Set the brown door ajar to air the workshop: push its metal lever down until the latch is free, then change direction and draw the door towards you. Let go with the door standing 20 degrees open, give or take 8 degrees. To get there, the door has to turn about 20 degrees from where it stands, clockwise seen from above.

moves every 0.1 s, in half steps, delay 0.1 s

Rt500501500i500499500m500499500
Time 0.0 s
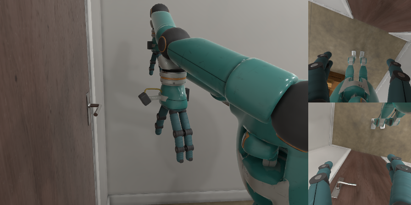C516 R505539486500600499537499407126t500425646i512574647m488574647e518514420 L511564381501600499463501593126t500575645i512426647m488426647e551524322

R496500500500498500500t500509500i500491500m500491500 L501500494
R488502500501494502500t500512500i500488500m500488500e507494496 L505500485e509492485
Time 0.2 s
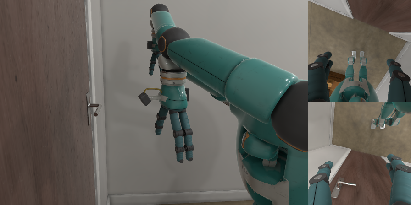C516 R504539486500600499537499407126t500427646i512571647m488571647e518514420 L511564380501600499463501593126t500575645i512426647m488426647e551524321

R477504498501490502500t500511500i500489500m500489500e516482495 L512500469e523482472
R467504497500484504500t500508499i500490499m500490499e522474494 L519500455e531484460
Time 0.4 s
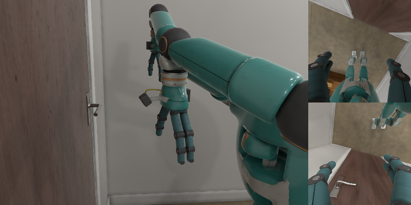C516 R502540486499600500540500409109t500436646i512562647m488562647e520513420 L512564378501600499463501593126t500575645i512426647m488426647e553522318

R457506496501478506500t500507500i500489500m500489500e524470497 L524500440
R449510496502474508500t500506500i500489500m500489500e528464499 L526500432
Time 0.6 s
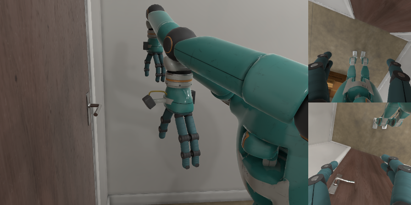C516 R496541485497600500550502413096t500441646i512555647m488555647e522510419 L515564369500600499463501593126t500575645i512426647m488426647e557522313

R443512495502472508500t500506500i500488500m500488500e519472505 L529500428
R443510495502470508500t500507500i500489500m500489500e504488507 L529498428
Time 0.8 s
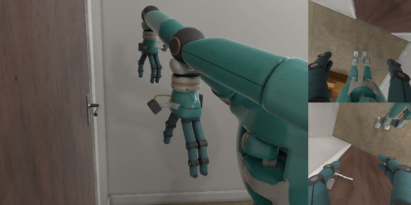C516 R491541485494600500557503418089t500444646i512550647m488550647e525506420 L518563364500600499463501593126t500575645i512426647m488426647e562522307

R443512495502470508500t500508500i500489500m500489500e492500510 L526502432
R443512495502470508500t500508500i500488500m500488500e490500511 L522498440
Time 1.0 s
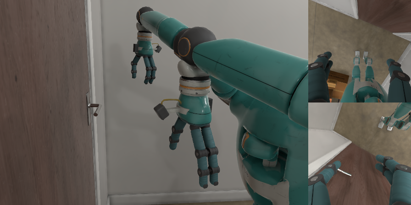C516 R485543484492600500565506425078t500448646i512543647m488543647e524506421 L521563356500600500463500593126t500575645i512426647m488426647e566523301

R446514496501470506500t500508500i500488500m500488500 L517500452
R446514496502470508500t500509500i500489500m500489500 L512500467
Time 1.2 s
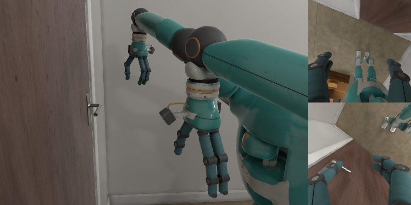C516 R478544484489599500575508435063t500454646i512535647m488535647e523506422 L523563350501600500463501593126t500575645i512426647m488426647e570524297

R447516497501470509500t500509500i500495500m500495500 L507500481
R449518496501472509500t500510500i500496500m500496500 L503500493
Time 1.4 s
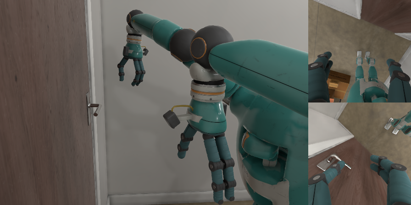C516 R473546483487599499580510441056t500458646i512531647m488531647e521507423 L524564348501600500463501593126t500575645i512426647m488426647e572524296

R450518495502472508500t500512500
R450520495502470508500t500504499i500495499m500495499
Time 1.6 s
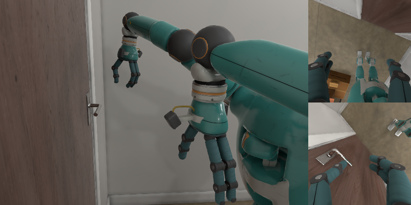C516 R466548483484599498587514452046t500466646i512530647m488530647e520507424 L524563348501600499463501593126t500575645i512426647m488426647e572524296

R453520496501470506500t500512497i500488497m500488497
R456522497502470508500t500503499i500498499m500498499
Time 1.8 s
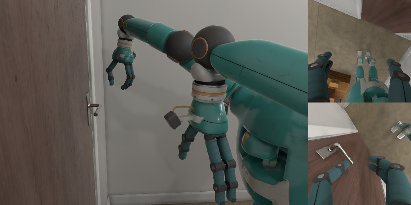C516 R461550482482598497591516463036t500470644i512524645m488524645e518508426 L524563348501600499463501593126t500575645i512426647m488426647e572524296

R457524496502470508500t500511498i500495499m500495499
R459524495502470508500t500498501i500506501m500506501
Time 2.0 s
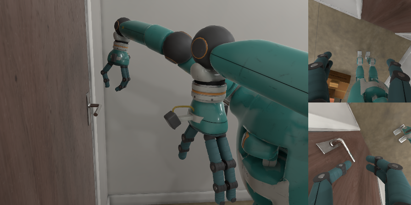C516 R458552482480598496594518471034t500472644i512524645m488524645e517509427 L524563348501600499463501593126t500575645i512426647m488426647e572524296

R462526495501472506500i500505501m500505501
R463528497501472509500
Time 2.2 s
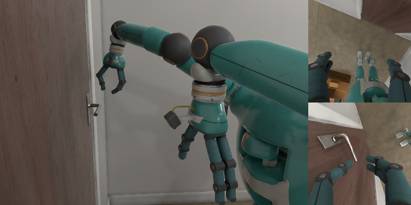C516 R453555481478597494596521481037t500472645i512526646m488526646e515510429 L524563348501600499463501593126t500575645i512426647m488426647e572524296

R469530496501472509500
R475530497501474506500
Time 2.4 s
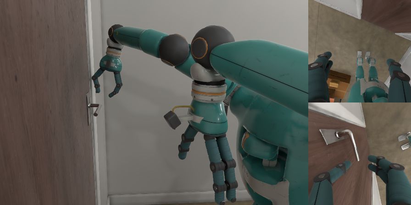C516 R450558481475597492597524492041t500470645i512528646m488528646e514511430 L524563348501600499463501593126t500575645i512426647m488426647e572524296

R481528495500478504500e492504510
R485526498500480504500e496504505
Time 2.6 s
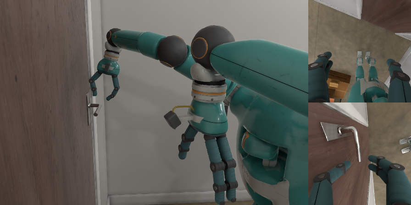C516 R448562481475596490597525500041t500470645i512528646m488528646e513512431 L524563348501600499463501593126t500575645i512426647m488426647e572524296

R492520498500486504500e498502501
R494516499502490503500
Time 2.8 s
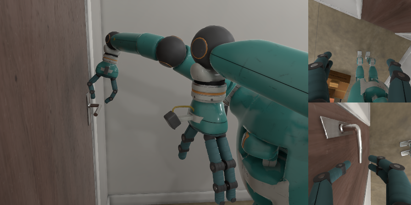C516 R446564480474596489596527506041t500470645i512528646m488528646e512512431 L524563348501600499463501593126t500575645i512426647m488426647e572524296

hold
R499504498
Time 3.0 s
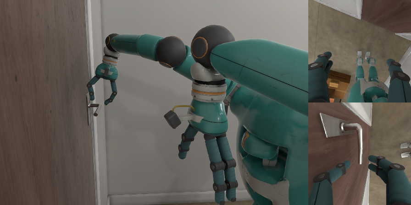C516 R446565480473596489596528508041t500470645i512528646m488528646e512512431 L524563348501600499463501593126t500575645i512426647m488426647e572524296

hold
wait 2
R498508501t500504500i500496500m500496500
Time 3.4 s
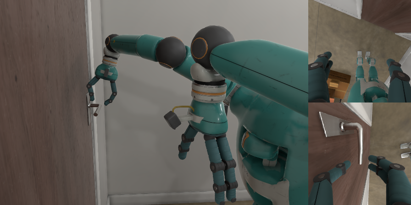C516 R446565480473596489596528508041t500470645i512528646m488528646e512513431 L524563348501600499463501593126t500575645i512426647m488426647e572524296

R495518503
R493528504i500496500m500496500
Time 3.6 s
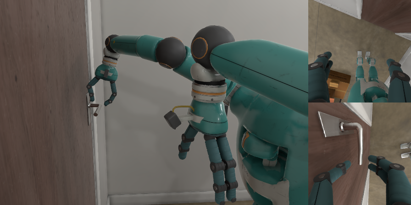C516 R446567480473596489596528508036t500473645i512526646m488526646e512513431 L524563348501600499463501593126t500575645i512426647m488426647e572524296

R492532502t500504500i500496500m500496500
R493530500t500504500i500496500m500496500
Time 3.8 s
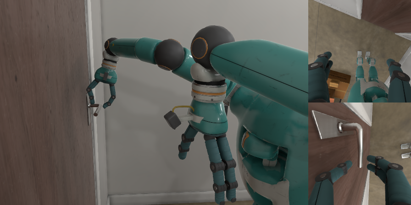C516 R445570481473596489596528508033t500474645i512524646m488524646e511515431 L524563348501600499463501593126t500575645i512426647m488426647e572524296

R494526499i500496500m500496500
R494522499t500504500i500496500m500496500
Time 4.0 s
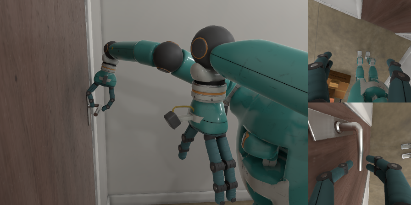C516 R444573481473596489596527508028t500477645i512522646m488522646e510517431 L524563348501600499463501593126t500575645i512426647m488426647e572524296

R494514499t500504500i500496500m500496500
R497506499i500496500m500496500
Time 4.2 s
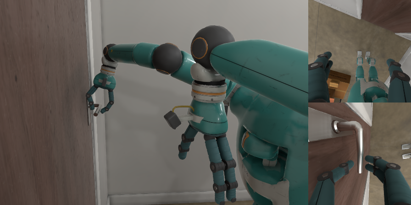C516 R443575480473596489596528508022t500480645i512519646m488519646e510518431 L524563348501600499463501593126t500575645i512426647m488426647e572524296

R500502500t500504500i500496500m500496500
Rt500504500i500496500m500496500
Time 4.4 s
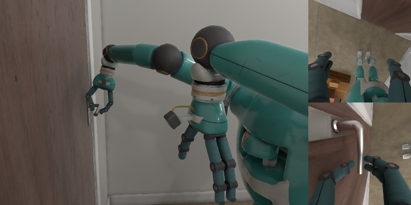C516 R443575480473596489596528508019t500481645i512518646m488517646e510518431 L524563348501600499463501593126t500575645i512426647m488426647e572524296

Ri500496500m500496500
Rt500504500i500501500m500496500
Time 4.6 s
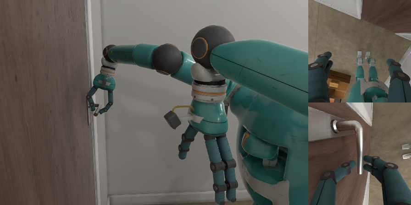C516 R443575480473596489596528508015t500483645i512517647m488515646e510518431 L524563348501600499463501593126t500575645i512426647m488426647e572524296

Rt500504500m500496500
Rm500501500
Rt500503499i500496499m500497499
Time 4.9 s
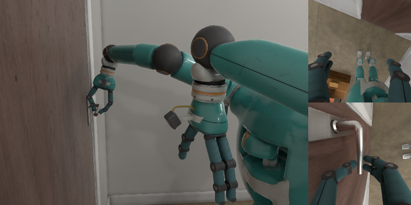C516 R443575480473596489596528508010t500487645i512516646m488513646e510518431 L524563348501600499463501593126t500575645i512426647m488426647e572524296

Rt500513494i500487496m500488495
Rt500522488i500480492m500480491
Rt500525486i500479491m500478490
R499506498506500501500i500479491
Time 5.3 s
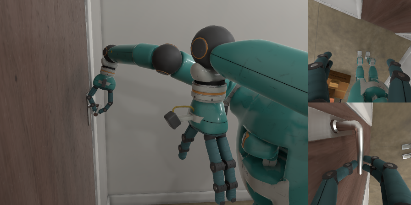C516 R443575480473596489596528508009t500488644i512515646m488513646e510518431 L524563348501600499463501593126t500575645i512426647m488426647e572524296

R499512498514500501500
R499522498524500501500
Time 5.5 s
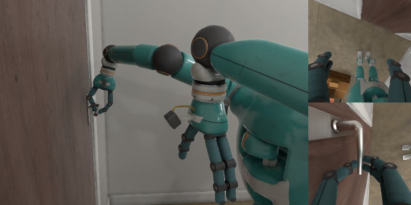C516 R443576480473596494596528509009t500488644i512515646m488512646e510519429 L524563348501600499463501593126t500575645i512426647m488426647e572524296

R499532498532500502500
R500536500535500504500
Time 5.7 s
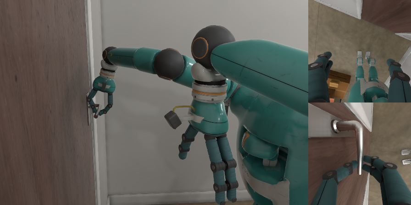C516 R443578480472596505595527512009t500488644i512515646m488513646e512523423 L524564348501600499463501593126t500575645i512426647m488426647e572524296

R499538503537498503500
R499540506539500502500
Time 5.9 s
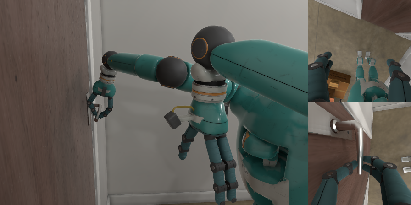C516 R444581481470594517595527517009t500488644i512515646m488512646e514529417 L524563348501600499463501593126t500575645i512426647m488426647e572524296

R497538507537500503500
R498536508534500502500
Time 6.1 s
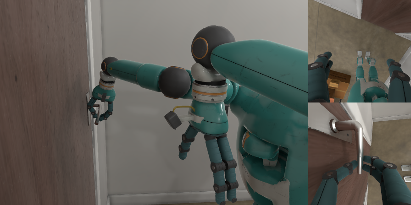C516 R443584482470590530595525520009t500488644i512515646m488512646e516536412 L524564348501600499463501593126t500575645i512426647m488426647e572524296

R496532509532500502500
R499528510524500501500
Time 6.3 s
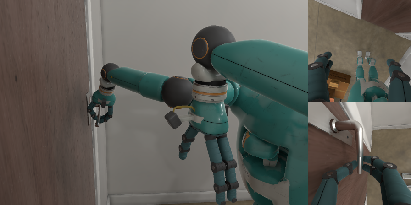C516 R443587483469585543594523524009t500488644i512515646m488513646e518542409 L524563348501600499463501593126t500575645i512426647m488426647e572524296

R502524508517500501500
R509520506510502501500
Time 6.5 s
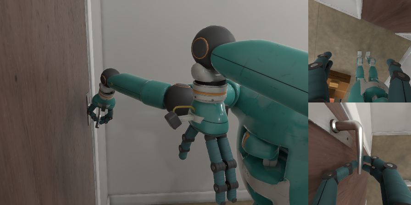C516 R443587483468582547594523525009t500488644i512515646m488512646e519545407 L524564348501600499463501593126t500575645i512426647m488426647e572524296

R518516506503504498500e510506489
R533512503499506498500e513498487
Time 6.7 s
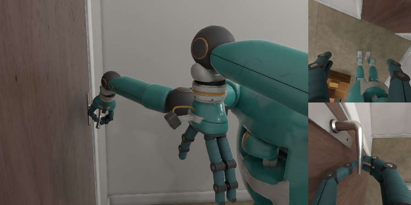C516 R445588484468581549594523524009t500487644i512514646m488512646e520546406 L524564348501600499463501593126t500575645i512426647m488426647e572524296

R546510502496508498500e520498483
R556506499492510498500e523492481
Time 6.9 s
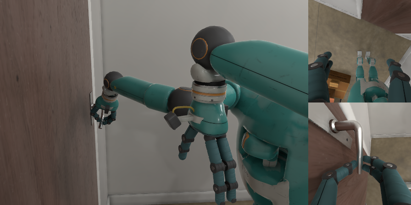C516 R449588483469582549595523521008t500487644i512514646m488512646e522545404 L524563348501600499463501593126t500575645i512426647m488426647e572524296

R563502496487512498500e523480484
R570498492480512498500
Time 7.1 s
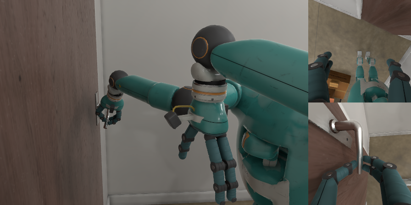C516 R458587482472585545596524515008t500487644i512514646m488512646e525543402 L524564348501600499463501593126t500575645i512426647m488426647e572524296

R575492489473514498500
R578486485468514498500
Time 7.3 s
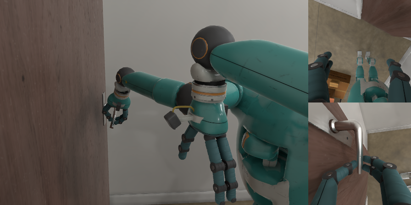C516 R463586481473588540596525510008t500487644i512514646m488512646e528539401 L524563348501600499463501593126t500575645i512426647m488426647e572524296

R578482482467514499500
R577480483468514501500
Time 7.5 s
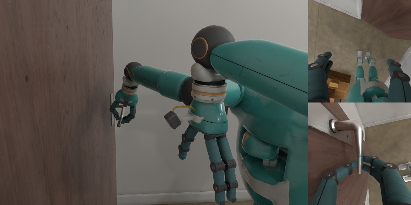C516 R474583478474593528596527500008t500487644i512514646m488512646e530533400 L524563348501600499463501593126t500575645i512426647m488426647e572524296

R574480483468514501500
R569478483469514503500
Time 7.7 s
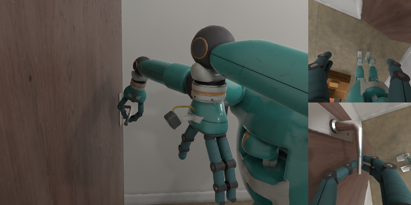C516 R481580476474595518596527492008t500487644i512514646m488512646e533528400 L524563348501600499463501593126t500575645i512426647m488426647e572524296

R566480485472512503500e523446507
R560482487474510504500
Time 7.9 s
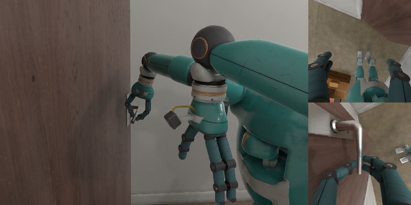C516 R486578474473596511595528487009t500487644i512514646m488512646e536522400 L524563348501600499463501593126t500575645i512426647m488426647e572524296

R554484485478510502500
R547488488482508502500
